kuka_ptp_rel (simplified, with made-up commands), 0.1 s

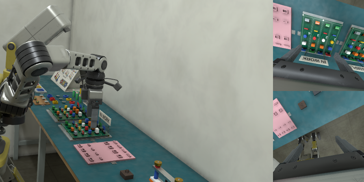R joints -14 131 34 123 -49 81 -133, 321 -243 283, 0 0 -100, 0 -100 0, 110. L joints 110 72 -106 110 -83 91 51, 395 342 167, 0 0 -100, -23 97 0, 109. Torso joints 379. Base. Camera 133 -1406 695, 28 93 -24, 96 -26 12

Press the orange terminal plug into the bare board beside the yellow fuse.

END
